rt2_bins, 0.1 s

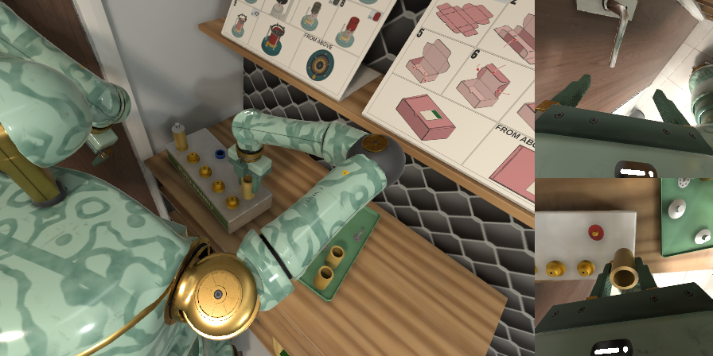R 432 -144 157, -2 0 -100, -32 -95 1, 39. L 310 251 283, 2 67 -74, -25 -71 -65, 110. Base. Camera -32 -308 772, 63 15 -76, 32 -94 8

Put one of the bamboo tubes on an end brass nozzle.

0 135 144 133 128 127 125 254 128 128 128 128 128 128 0 128 128 128
